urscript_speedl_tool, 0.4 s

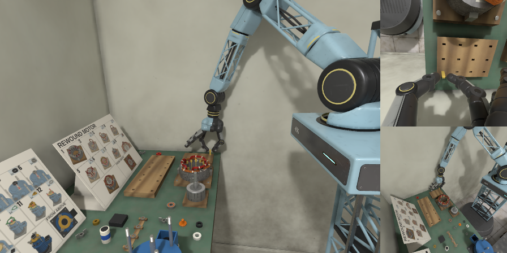R 91 471 1105, -9 100 1, -98 -9 18, 13, tips 0 -19 176, 30 125 157, 0 17 178, -30 125 157. Base. Camera 1292, -1 30 95, 100 4 0

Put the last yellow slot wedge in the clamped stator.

speedl(in_tool([0.000, 0.000, 0.009, 0.00, -0.03, 0.00]), a=5)
rq_move(255)
set_thumb([0.000, 0.016, 0.001])
set_index([0.000, 0.000, 0.000])
set_middle([0.000, -0.020, 0.000])
set_ring([0.000, 0.000, 0.000])
set_base([0.000, 0.000, 0.000])
